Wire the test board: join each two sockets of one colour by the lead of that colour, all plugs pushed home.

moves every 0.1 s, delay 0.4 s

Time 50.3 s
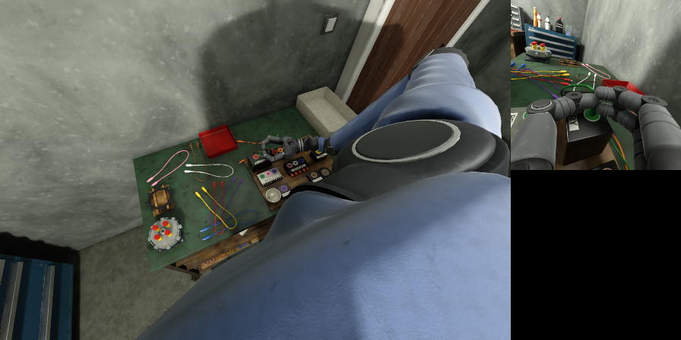C558 R507702403402517494491482598000t500492660i515507657m485512662e627582381 E461558

Rt500487499i500513503m500509498
Rt500487501i500510503m500510500
Rt500494501i500504501m500505501
Rt500499500
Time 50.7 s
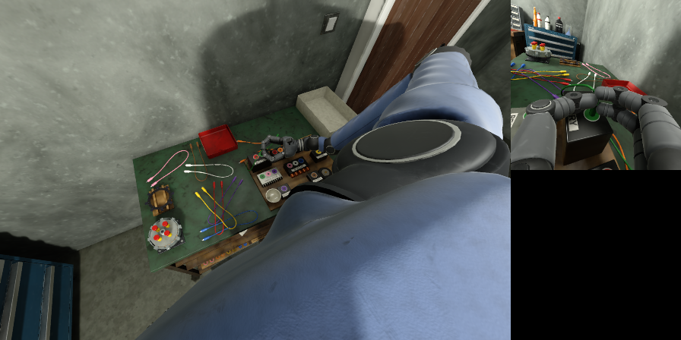C558 R507702402402517494491482598000t500491659i515508657m485511662e627581380 E461558

Rm500499500
Rm500499500
hold
R500498499
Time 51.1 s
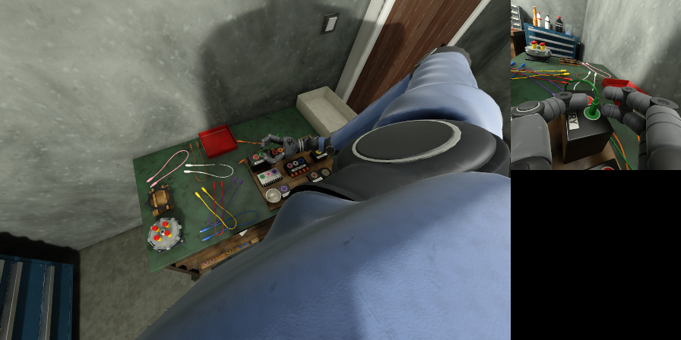C558 R507702402402518494491482598020t500478658i515520660m485520660e627581379 E461558

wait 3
R506488497t500499500i500502500m500501500
R511478497500500499500
R511473499504499493500
R508473500507498487500m500501500
R506473501509498484500
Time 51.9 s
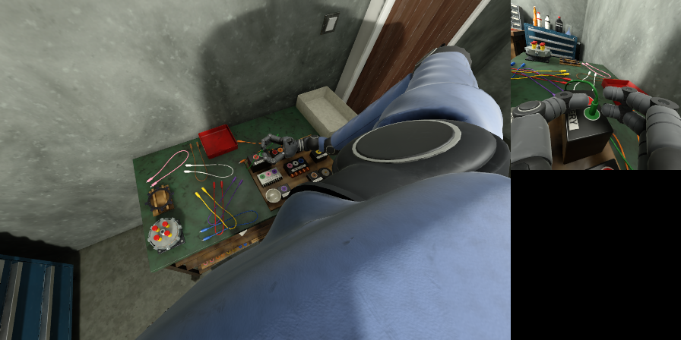C558 R507702402402518494491482598020t500478658i515520660m485520660e627580379 E461558

R505478505510496481500
R505483509510494478500
R504486512510494478500
R504488514511493476500
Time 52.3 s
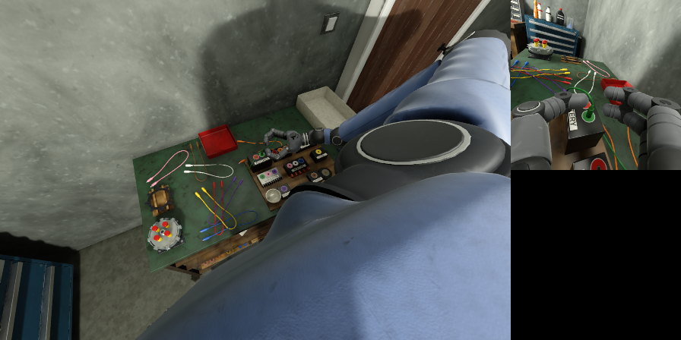C558 R511692402404528495488478597022t500477658i515522660m485521660e638567372 E461558

R503489515511491474500
R503489515510490473500
R502489516509489471500
R502490517509488470500
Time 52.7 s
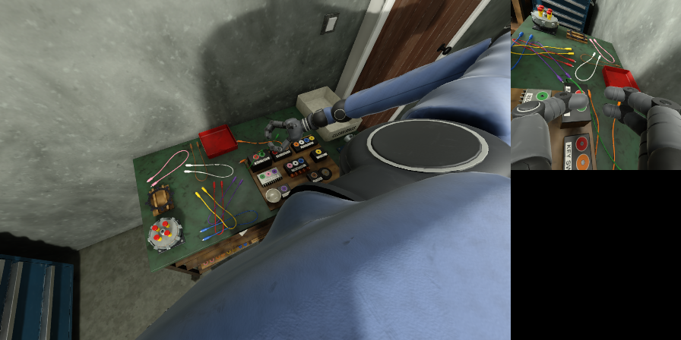C558 R514685406417555496474468591022t500477658i515522660m485521660e649555363 E461558

R502491520508486469500
R503491522506485468500
R503491522505487471500
R502492520503489476500
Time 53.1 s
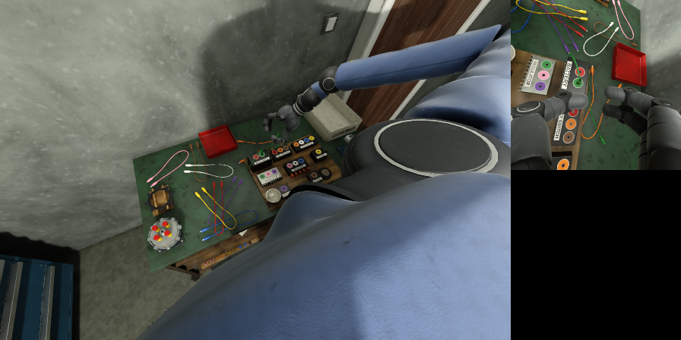C558 R517682413445584497449469580022t500477658i515522660m485522660e646555366 E461558

R502494513501493484500e461500528
hold
hold
hold
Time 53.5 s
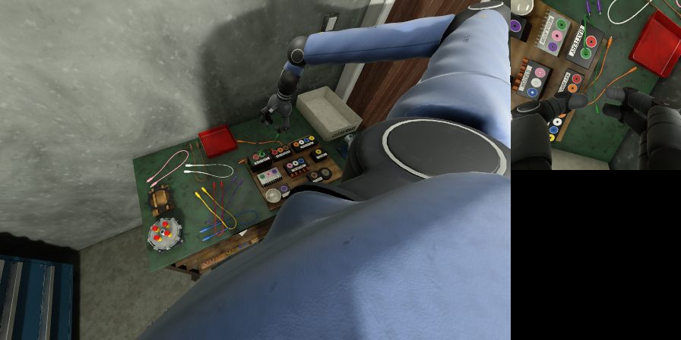C558 R521678423486599499424490564022t500477658i515522660m485522660e628559383 E461558

hold
hold
hold
R499499499
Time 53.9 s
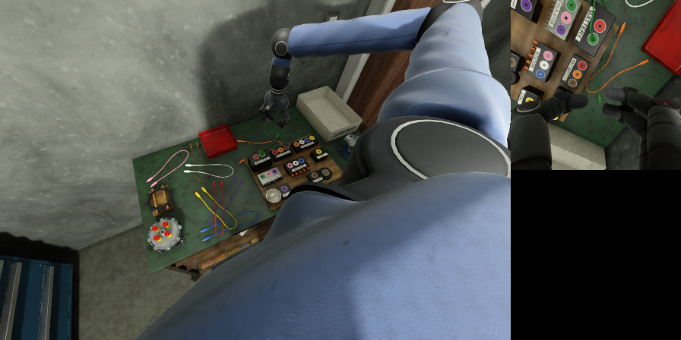C558 R523677427500600500419500559022t500477658i515522660m485522660e619558389 E461558

hold
R499499498
hold
hold
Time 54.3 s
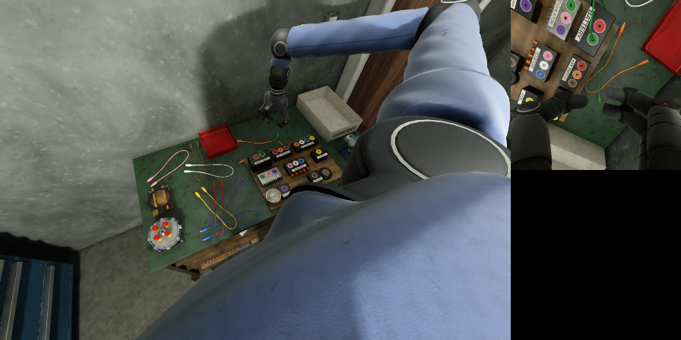C558 R522677427500600500419500559022t500477658i515522660m485522660e618558390 E461558

R500500500
R503507506501499500500
R507517513501498500500
R511528522500497500500
R515537529500495500500
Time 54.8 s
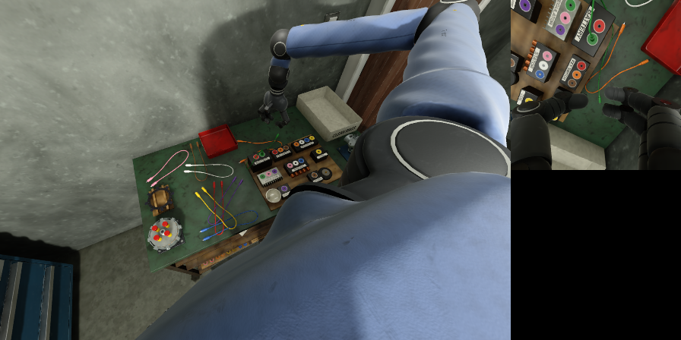C558 R522677427500600500419500559022t500477658i515522660m485522660e618558390 E461558

R516541532501494500500
R516540532501494500500
R515537530501495500500e484511508
R513532526502497500500
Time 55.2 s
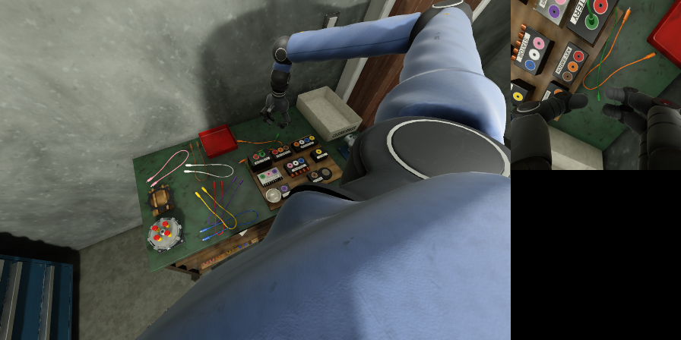C558 R525687435500600499417500556022t500477658i515522660m485522660e617560391 E461558

R510525521502498500500
R508519515
R505509507
hold
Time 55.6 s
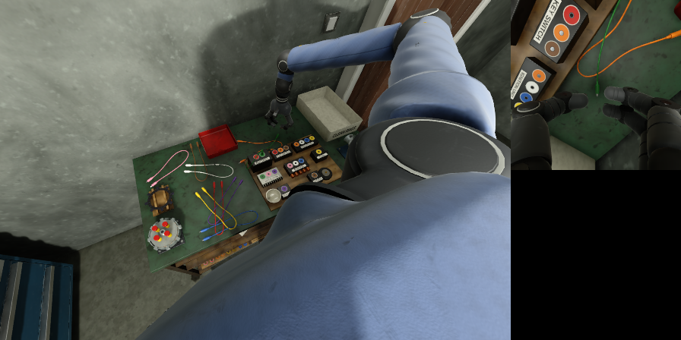C558 R532706449500600499413501549022t500477658i515522660m485522660e610566393 E461558

hold
hold
hold
hold
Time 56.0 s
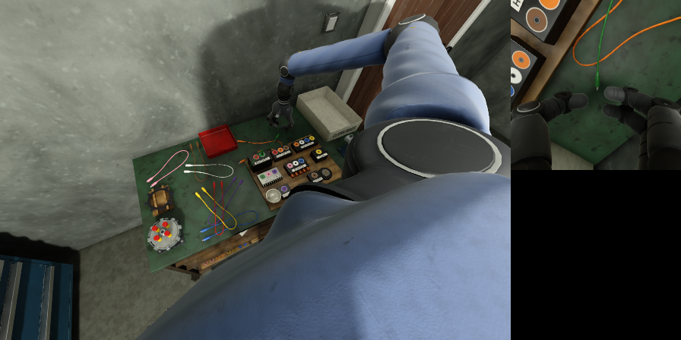C558 R535714455500600499412501548022t500477658i515522660m485522660e607570395 E461558

R495508493500499500500
R492519487500497500500
R491526485501497500500
R492529486501498500500
R495526491
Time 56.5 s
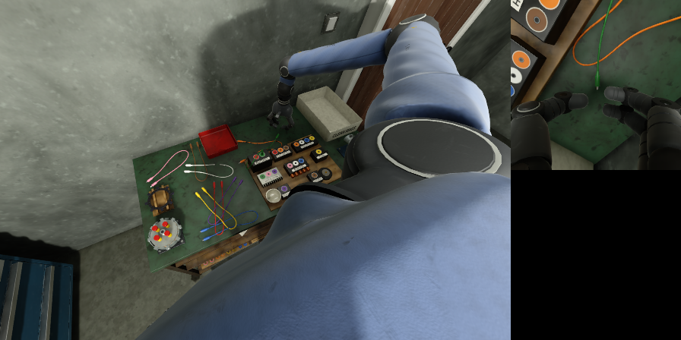C558 R535713455500600500412500548022t500477658i515522660m485522660e607569395 E461558

R498520496e489510503
R500513498
R500507499
R500503498
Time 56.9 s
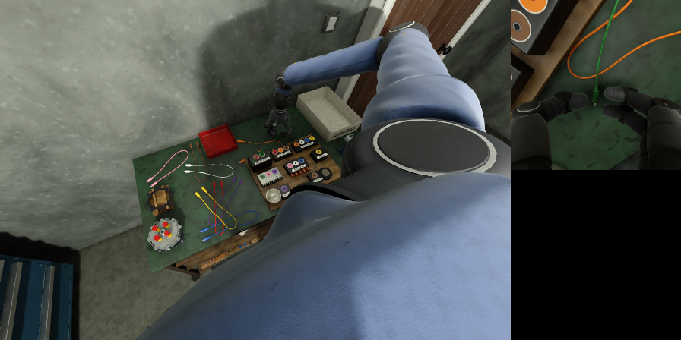C558 R532723450500600500411500545022t500477658i515522660m485522660e603575396 E461558

Rt500500501i500500501
hold
hold
Rt500505501i500496501m500496501
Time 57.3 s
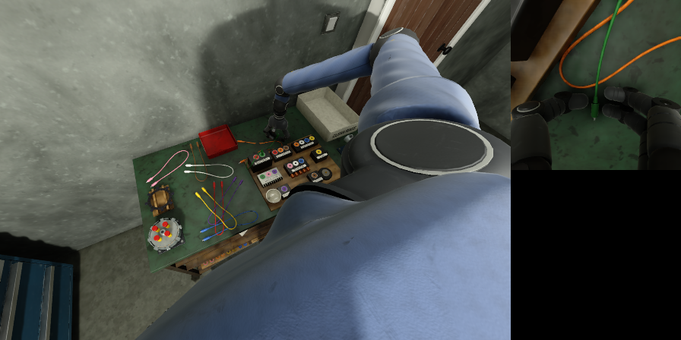C558 R531732449500600500410500544022t500477658i515522659m485521660e600578397 E461558

hold
Ri500495500m500495500
Rt500503500i500495500m500495500
Rt500503500i500495500m500495500
Ri500496500m500495500
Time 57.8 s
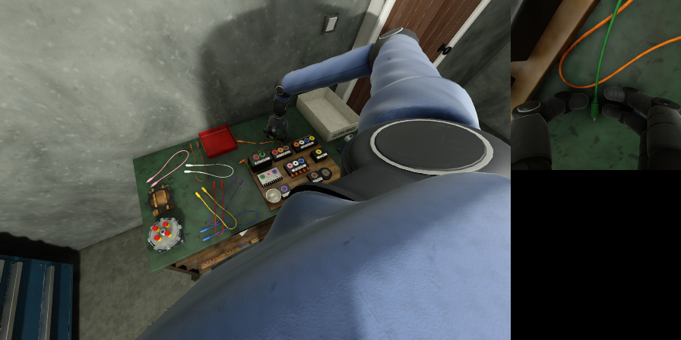C558 R531732449500600500410500544021t500478658i515521660m485521660e600578397 E461558

Rt500503501i500496501m500495501
Rt500503501i500496501m500500501
Rt500498500i500496500m500501500
Ri500495500
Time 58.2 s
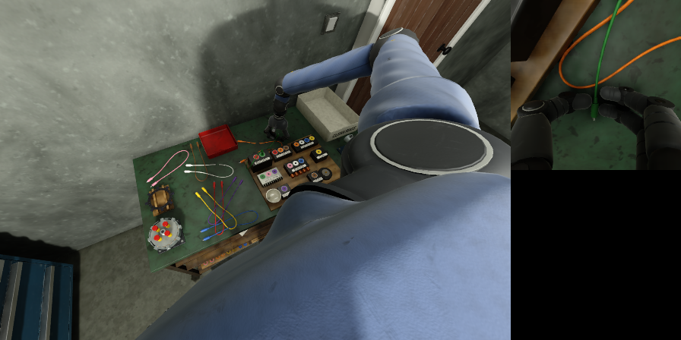C558 R531732449500600500410500544009t500483658i515515659m485515660e600578397 E461558

Ri500495500
hold
Rt500499501i500496501
Ri500496501
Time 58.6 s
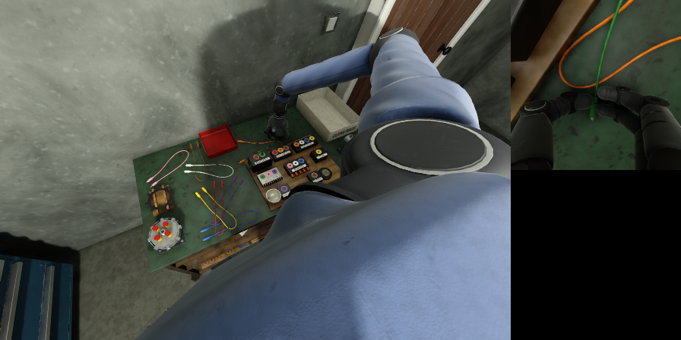C558 R531732449500600500410500544005t500485658i515511660m485513660e600578397 E461558

Rt500502500i500499500m500499500
Rt500507498i500497498m500495498
Rt500511495i500494496m500491496
Rt500512494i500492495m500490495
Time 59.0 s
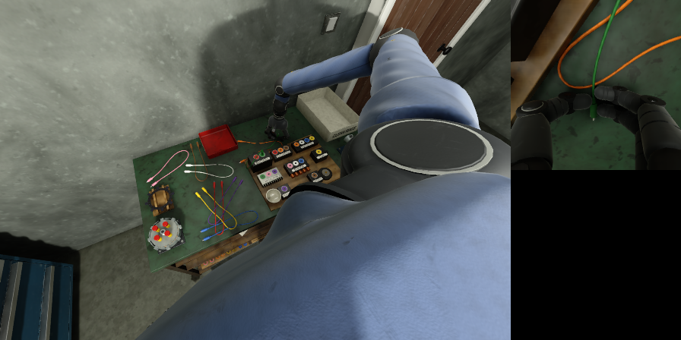C558 R531732449500600500410500544005t500483658i515507659m485513659e600578397 E461558

hold
Rt500510495i500492496
hold
Rm500490496
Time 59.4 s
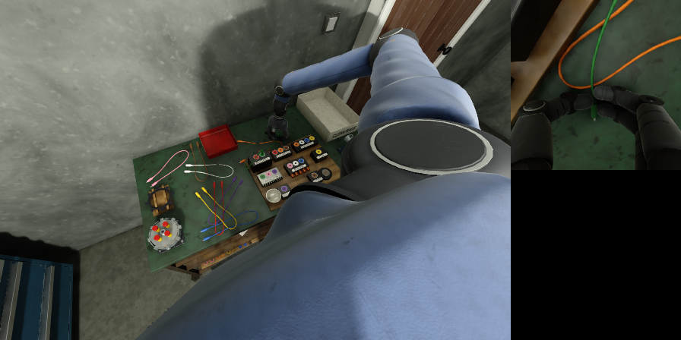C558 R531732449500600500410500544001t500485657i515505659m485512659e600578397 E461558

hold
R501498498
R500496498
R499493498
R499489498t500508496i500494497m500492497
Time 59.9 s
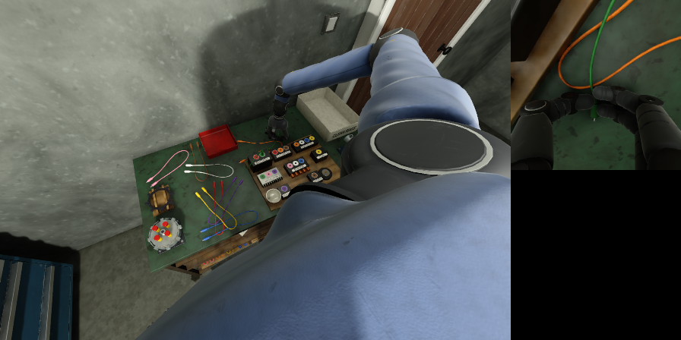C558 R531732449500600500410500544000t500487657i515504659m485512659e600578397 E461558

R499482498t500504498i500497498m500495498
R499472498i500496498
R500459498501503501500t500505498
R500446498503509504500t500506497m500494497e526478490
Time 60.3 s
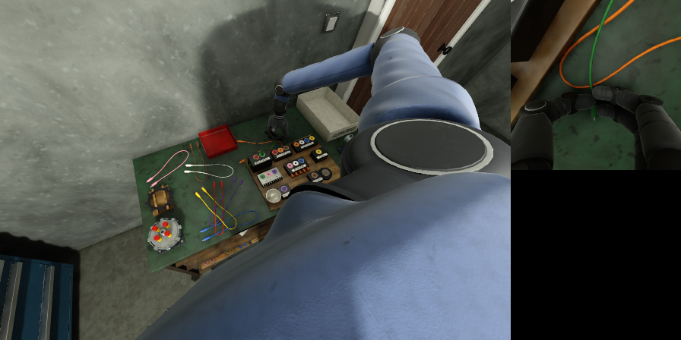C558 R531731449500600500410500544000t500487657i515504659m485512660e601577397 E461558

R501441497506513508500t500507497i500495497m500493497e538475482
R501442496509514512500t500508496i500494496m500492496
R501446495512515516500t500510494i500492495m500490495
R501449493513516519500t500511494i500491495
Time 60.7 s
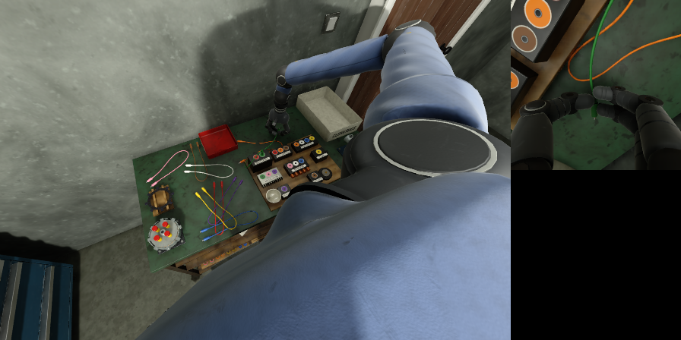C558 R531716448499600502412498548000t500486658i515504660m485512660e607572395 E461558

R500451491513515520500t500511493m500489494
R498450488513515523500
R497451485512516526500i500491494
R496451481512516529500m500489494
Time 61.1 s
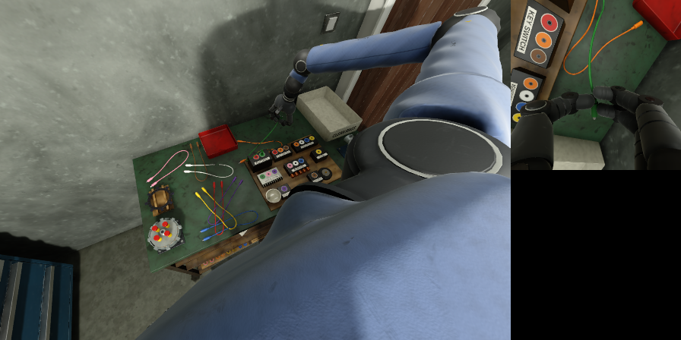C558 R530692448482596520428473564000t500487658i515504660m485512660e628561382 E461558

R495455477511514529500e535484454
R494462473509513529500e526493462
R491470468507511528500e517496473
R490477465505510527500e510499485
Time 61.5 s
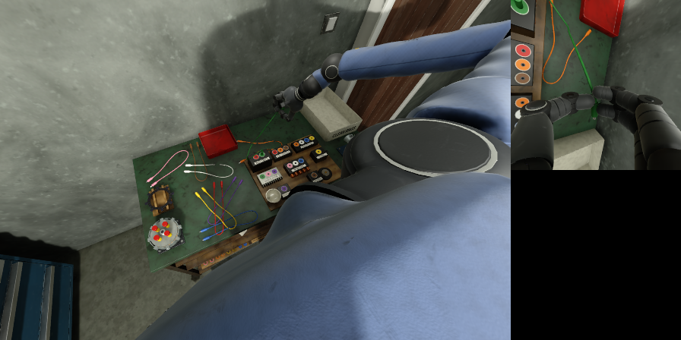C558 R528670443458580544460441570000t500487658i515504660m485512660e649552362 E461558

R489484462503508526500
R488489460502507525500
R486495455499507524500
R484499448495507523500
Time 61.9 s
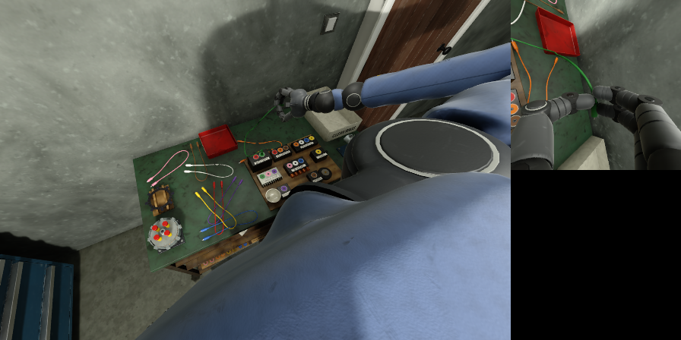C558 R524654432441553561502425566000t500487658i515504660m485512660e661548346 E461558

R483506446492507521500
R483515447489507519500
R483523452487506516500
R486531462488505513500
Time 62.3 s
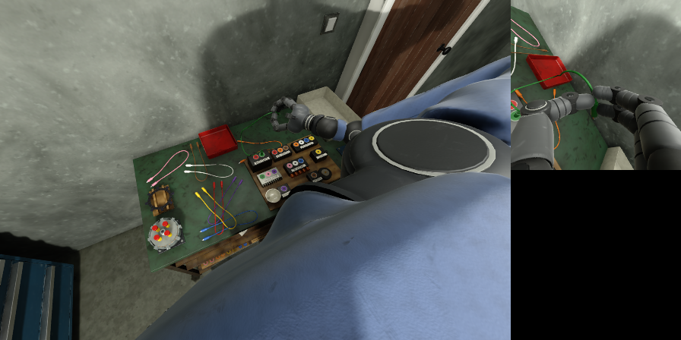C558 R518650413434531568536434566000t500487658i515504660m485512660e659550349 E461558

R489535468490505512500
R492533475492504510500e458543530
R495528483494503507500
R497524488496502505500t500510494i500492495m500490495
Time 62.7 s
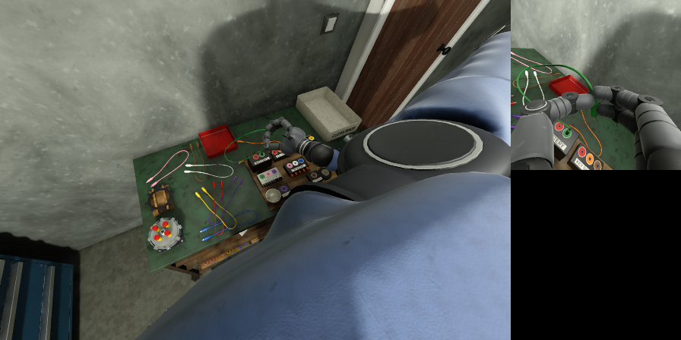C558 R511657392433527569557459571000t500487658i515504660m485512660e645562367 E461558

R497522489496502505500t500509495i500493496m500491496e490524501
R497522490495502505500t500507496i500494497m500492496e496524494
R498525490495502505500t500505497i500496498m500494497e499524492
R497528490495502505500e499526491
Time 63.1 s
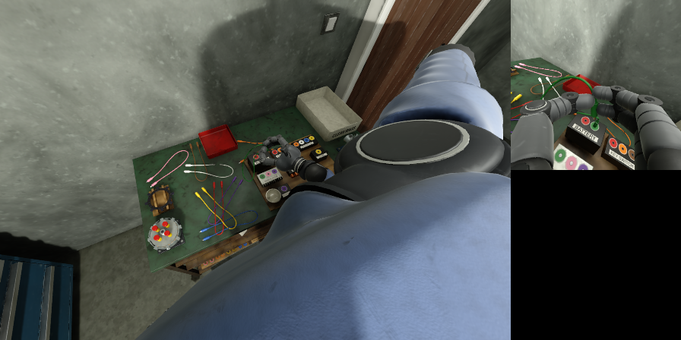C558 R509670383433526569565476572000t500487658i515504660m485512660e628579379 E461558

R497530491495502505500e498527490
R497532491495502505500e497526491
R497536492496501503500t500506497i500495497m500493497e493528490
R497541492498501502500e493529491
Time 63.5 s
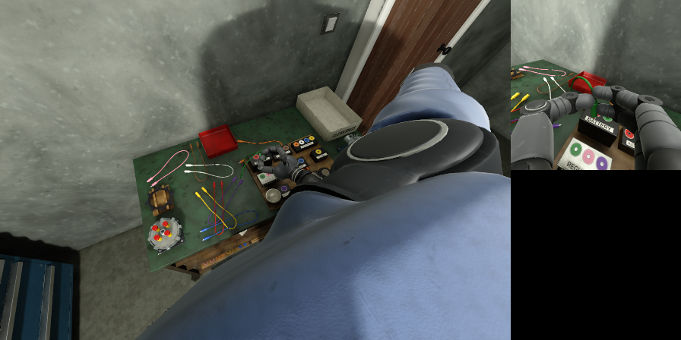C558 R508681380433526570569487571000t500486658i515504660m485512661e625591379 E461558

R499535495e496525489
R500523498t500508496i500494496m500492496e502514490
R500511498t500509495i500493496e505504494
R500503498499500500500t500508496i500494496e503499498
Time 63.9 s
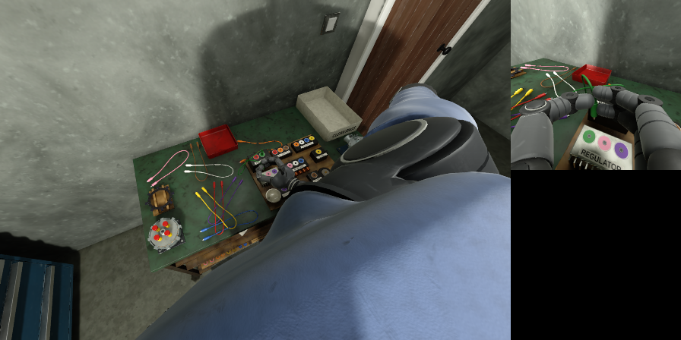C558 R506697377433526570571496570000t500486658i515504660m485512661e622604375 E461558

R500499498t500507496m500493496
Rt500506497i500496497m500494497
hold
hold
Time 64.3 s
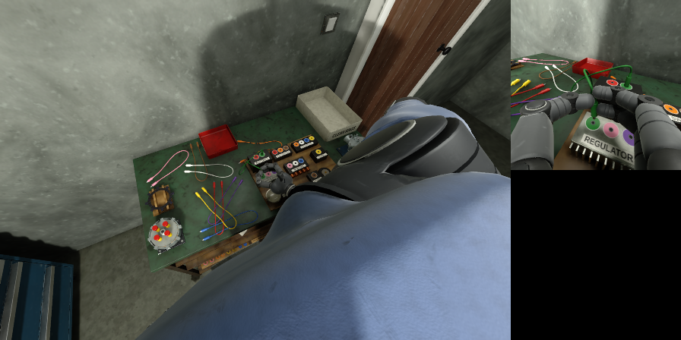C558 R506707376433525570572497570000t500486658i515504660m485512661e621613370 E461558

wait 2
R500503500498501502500
R499508502497501503500e503503496
R499508502498501502500e505504494
R499505500499500501500e505502495
